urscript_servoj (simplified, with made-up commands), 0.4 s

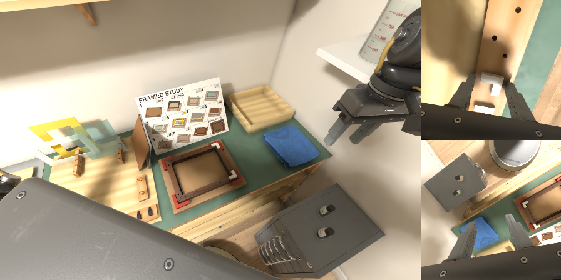R joints 132 24 -114 117 -68 32 157, 450 -170 462, 0 0 -100, -42 91 0, 50. L joints 25 91 -125 109 10 -17 -144, 22 574 32, 0 0 -100, -76 -65 0, 52. Torso joints 839. Base. Head 20 52. Camera 121 26 768, 58 21 -79, 34 -94 0
right: servoj([2.3082, 0.4169, -1.9864, 2.0464, -1.1791, 0.5551, 2.7370])
right: rq_move(138)
left: servoj([0.4420, 1.5936, -2.1887, 1.9005, 0.1827, -0.3023, -2.5063])
left: rq_move(135)
set_torso([0.839])
set_base([0.000, 0.000, 0.0000])
set_head([0.3476, 0.9074])

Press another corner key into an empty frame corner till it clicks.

left: servoj([0.4410, 1.5941, -2.1874, 1.9040, 0.1813, -0.3091, -2.5109])
left: rq_move(228)
set_base([0.000, 0.000, -0.0004])
set_head([0.3465, 0.9074])
